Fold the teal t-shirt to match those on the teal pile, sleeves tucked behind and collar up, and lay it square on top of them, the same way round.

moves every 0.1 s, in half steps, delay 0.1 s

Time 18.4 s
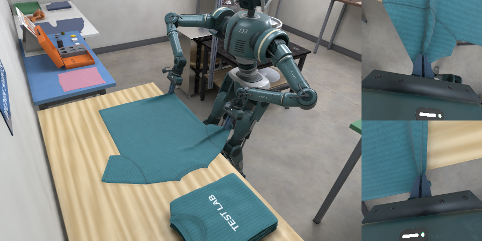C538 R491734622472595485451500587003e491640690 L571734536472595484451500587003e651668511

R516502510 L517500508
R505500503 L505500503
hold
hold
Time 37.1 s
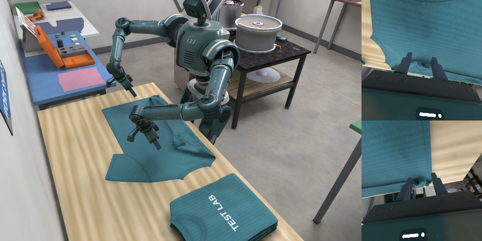C538 R437720596538590522450500587048e421637651 L481720485532593518451500587049e534648461

R546510523493500513500 L565512540493500513500
R548512524493500513497 L565512540495500513500
R544512521493500513500 L563512539495498511500
R542512520493500513500 L561512537493500511496e552492498
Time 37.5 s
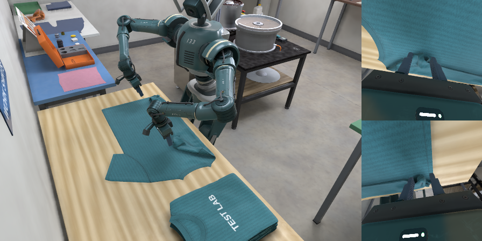C538 R447722601529594517450500587040e423636658 L494722493523597513451500587045e548648459

R541510520493500511500 L556510534493500511500
R537508519496502509496 L550508532496500509500
R531506516496500509500 L543508527496500507500
R526506510496500507500 L534506520497500505500
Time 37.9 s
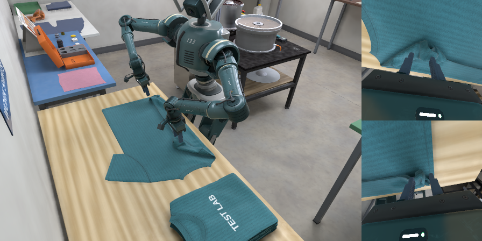C538 R456724605521597512451500587036e424637662 L507724501515599508451500587041e559647459

R517504508497500503500 L520504513499500504500
hold
hold
L500500500
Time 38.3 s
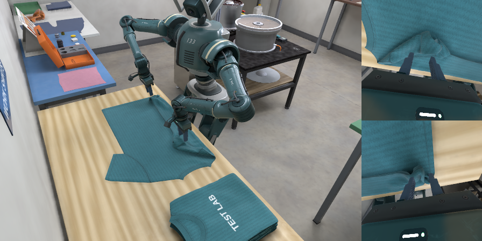C538 R460725607518598510451500587036e425638664 L511725504512599507451500587041e563647459

R500500500 L498500500
R507500504 L491500494501500496500
R514502509500500498497 L482500490503500495500
R520502513 L472502487504500493500
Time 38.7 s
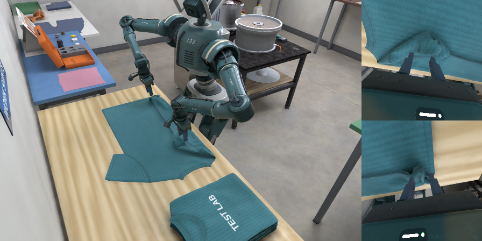C538 R460725607518598510451500587036e425638664 L511725503513599507451500587041e562647459

R522502513502500499496 L470502487504500491500
R523506514 L470506487507500489500
R523510514500500498500 L472510487507500489497
R522514513500500498500e506520512 L476514488507500487500
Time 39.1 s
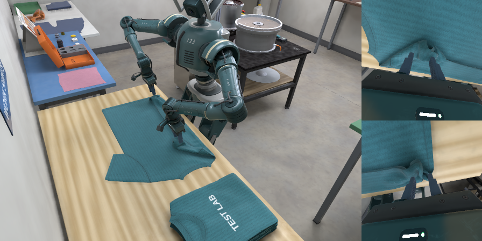C538 R465726610519598511451500587031e425639665 L504726501520597511451500587041e555648459

R520518513500500498496e506524508 L478516491507500487500
R516520510503500497500e502520500 L483520494507500489500
R513522507 L489524495507500489500
R509522506500500498500 L497524497505500489500
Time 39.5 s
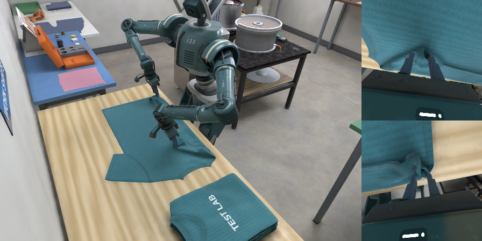C538 R469729613521597512451500587027e426644666 L500729499528594517451500587038e547651460

R505524503500500498497e503520503 L498524500504500491500
R503522503 L500522502504500493500
R501518502 L501518502504500493500
R500510500 L502510500
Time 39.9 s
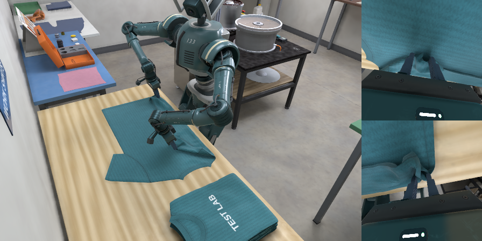C538 R471734614522597513451500587024e427648666 L499734498535591520451500587038e543654461

L502504500
hold
hold
R500500500
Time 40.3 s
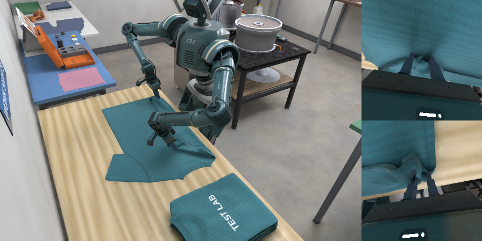C538 R471736614522597513451500587024e427648666 L499736499537591521451500587038e542655461

hold
R496502499 L502502500
R490502498 L502504500
R484504496 L503506503
R482504496 L505506503
R484504496 L505506505
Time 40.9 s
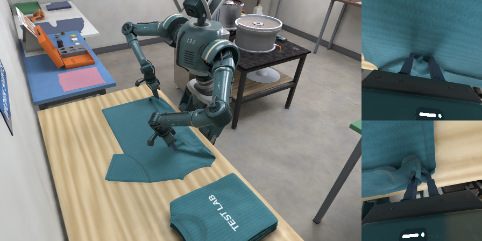C538 R469736613522597513451500587024e427648666 L500737499537591521451500587038e542655461

R488504497500500500495 L503506503500500500490e496496499
R493502496 L501504502500500500490
R499500498500500500493 L498500500500500500490
R503500497 L500500500500500500492
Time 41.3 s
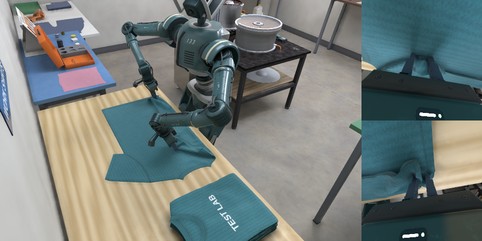C538 R466737613522597513451500587019e427648666 L501738499537591521451500587029e542655461

R503500497500500500497 L500500500500500500490
L500500500500500500492
R502500499500500500494 L500500500500500500491
R503500497500500500494 L500500500500500500493
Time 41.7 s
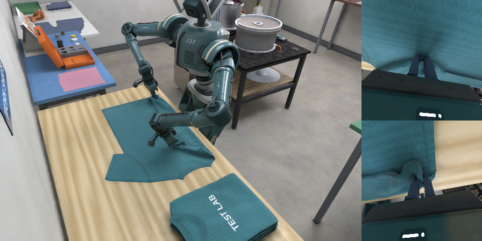C538 R466737612522597513451500587013e426648665 L501738499537591521451500587013e542655461

R503500495500500500495
hold
L500500500
R498498500499500498500 L499494498500500498500
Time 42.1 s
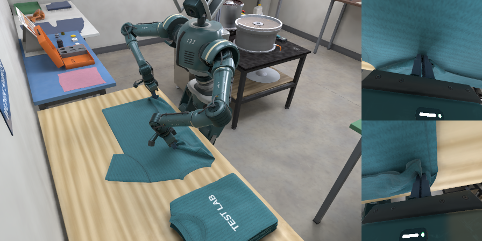C538 R467737611522597513451500587002e426648664 L501738499537591521451500587005e542655461

R496496501495500495500 L497490497503500497500
R493494503492500492500 L495486495503500497500
R493494503492500492500 L495484495503500495500
R493494503491500494500 L492484492503500495500
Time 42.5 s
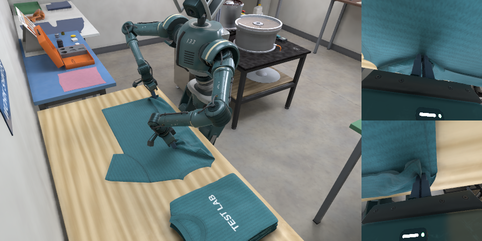C538 R466736611525596510451504587002e427647667 L500736499539590522451500587005e541654461

R491494502491500494500 L490486489503500495500
R493494503494500492500 L491488488503500495500
R493496503495500495500 L490492489503500495500
R496498501497500497500 L493496494
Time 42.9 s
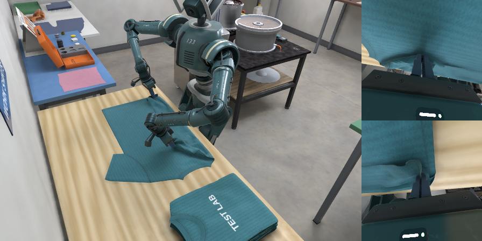C538 R465735612531595504451512587002e430645672 L498733497542587524451500587005e539654461

hold
hold
hold
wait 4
R500500502 L500500500500500500513
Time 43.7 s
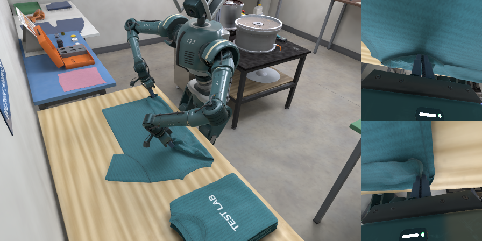C538 R464734612532595503451514586002e430645674 L497732496543587525451500587005e538654461

R499500504499500498500 L500500500500500500527
R499500506497500497500
R497500505494500499500 L500498500
R499500506495498497500 L502490499497500503500
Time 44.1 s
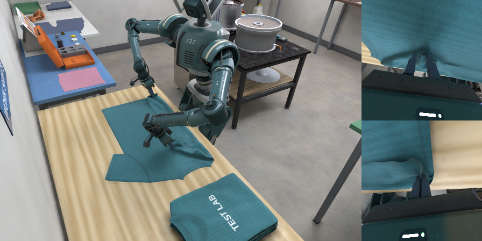C538 R464734613533594501452516586002e431645675 L497732496543587525451500587030e538654461

R499500506495498497500 L502482500494500509500
R497500505495500497500 L506478501492500515500
R496500507 L509476504492500517500
R496500507497500497500 L515476506490500516500
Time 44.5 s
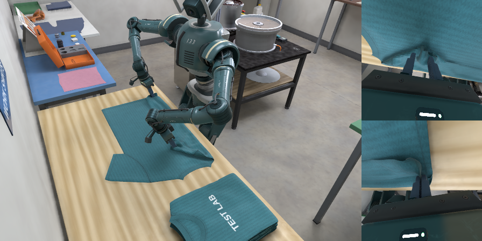C538 R463734614535594498452520585002e433644679 L498728496537591521451500587032e542652460

R496500507495500497500 L521480509490500518500
R496502507495500497500 L523486514490500518500
R497502505496500499500 L527490515492500517500
R497500503496500499500 L528496513493500513500
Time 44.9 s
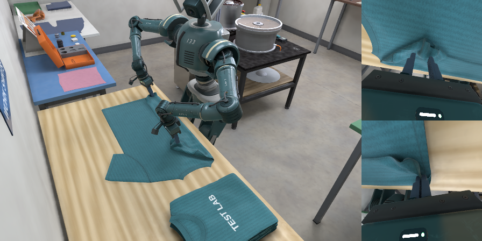C538 R463735616537593495452524584002e435644682 L503724499524596514451500587032e551648459

R499500504 L524500512493500511500
hold
L503500503
R498500500
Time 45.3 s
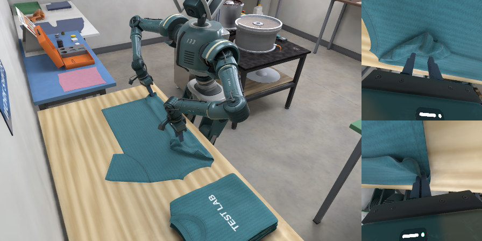C538 R463735616537593493452525584002e436643683 L507724501518598510451500587032e558647459

hold
hold
L491502496503500497500
L481504492504500493497
L474506488505500489500
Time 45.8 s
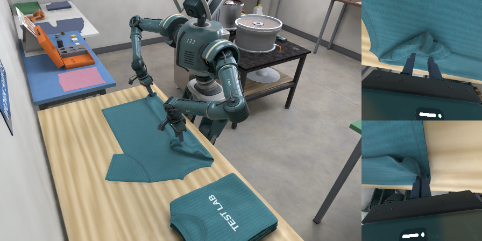C538 R462735616537593493452525584002e436643683 L506724500519598511451500587032e557647459

L472508487507500489500
L474512490507500487500
L478516491508500485500e456506504
L481522492508500485500
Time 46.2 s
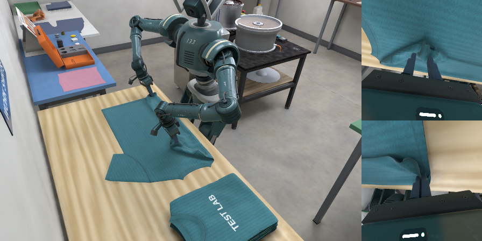C538 R462735616537593493452525584002e436643683 L500726498527595516451500587029e549649459

L485524492508500485497
L493528496508500485500
L496526499507500487500
L501524502507500489500
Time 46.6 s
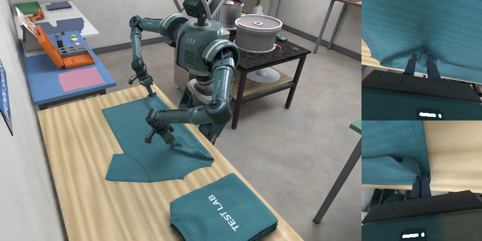C538 R462735616537593493452525584002e436643683 L497731496538590521451500587026e541652461

L503520503506500491500
L502512500
hold
hold
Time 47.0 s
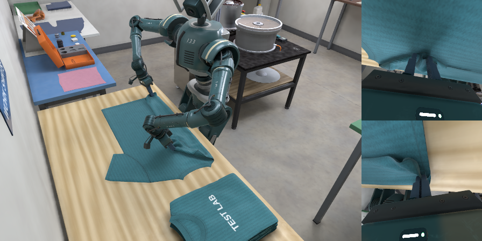C538 R462735616537593493452525584002e436643683 L498735497544586525451500587026e538655462

L500500500500500500494
hold
hold
hold
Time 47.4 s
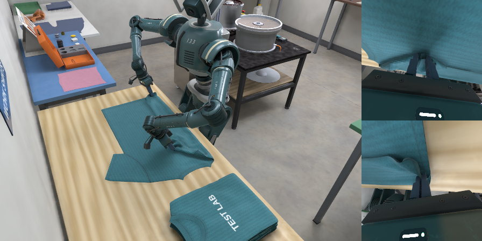C538 R462735616537593493452525584002e436643683 L498735497544586525451500587020e538655462

L500500500500500500494
hold
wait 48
L500500500500500500493
L500500500500500500493
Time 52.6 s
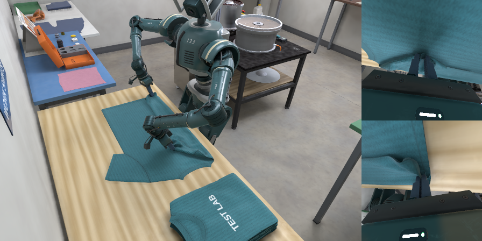C538 R462735616537593493452525584002e436643683 L498735497544586525451500587014e538655462

L500500500500500500495
hold
hold
hold
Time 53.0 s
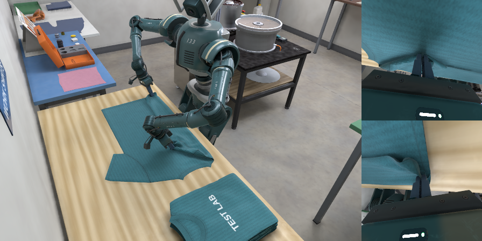C538 R462735616537593493452525584002e436643683 L498735497544586525451500587004e538655462

L500500500500500500490
hold
L500498500
L500492500
L500482498
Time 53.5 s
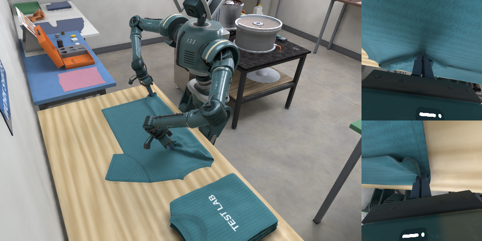C538 R462735616537593493452525584002e436643683 L498735497544586525451500587004e538655462

L500476498500500498500
L502472500501500496500
L506472501
L508474500500500498500
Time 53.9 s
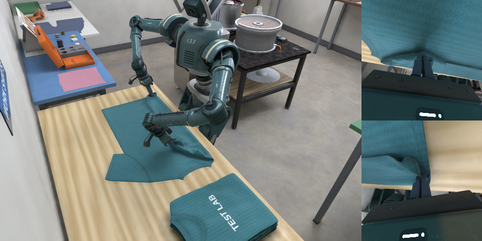C538 R462735616537593493452525584002e436643683 L498730497545586525451500587004e538653461

L510476500503500497500
L508482500
L504490501
hold
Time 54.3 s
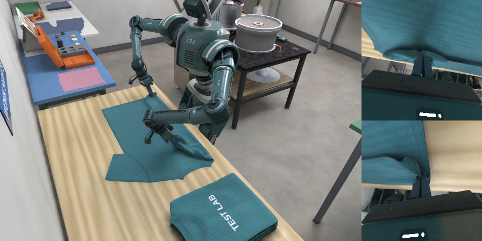C538 R462735616537593493452525584002e436643683 L500725497546585526451500587004e540651461

hold
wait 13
L500508500500500502500
L498518500
L498526500498500501500
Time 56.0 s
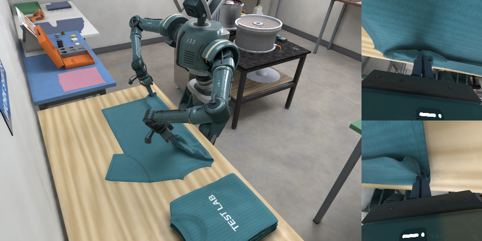C538 R462735616537593493452525584002e436643683 L500726497546585526451500587004e540651461

L498528501497500503500
L498528501
L498522501499500504514
L498512500
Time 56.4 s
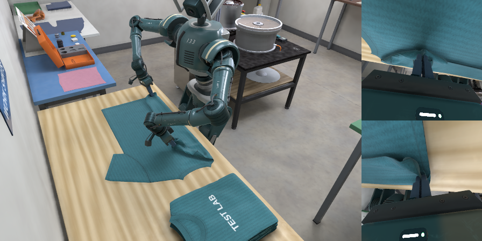C538 R462735616537593493452525584002e436643683 L499731497544586525451500587004e540654461

L500504500
hold
L500500500500500500512
hold
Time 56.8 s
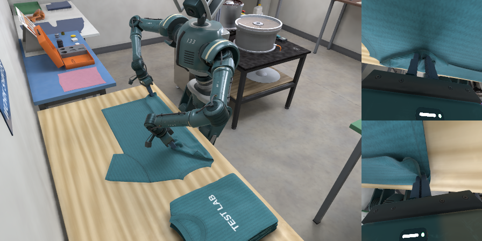C538 R462735616537593493452525584002e436643683 L499733497543587525451500587018e540654461

hold
hold
L500498500
L500488500497500505500
L502478500493500511500e521478490
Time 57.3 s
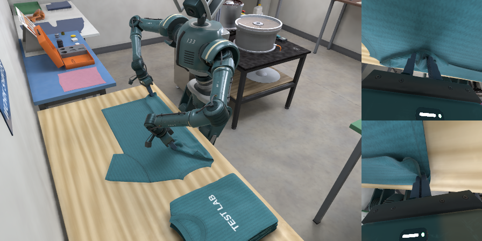C538 R462735616537593493452525584002e436643683 L499733497544587525451500587030e540654461

L506472501492500517500
L512470503490500518500
L519472507487498522500
L524478510487500522500
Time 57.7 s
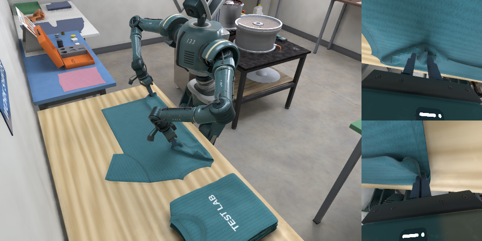C538 R462735616537593493452525584002e436643683 L500727497534592519451500587030e546650459

L529484515489500522500
L531490516489500520500
L533496516492500517500
L527498515495500513500
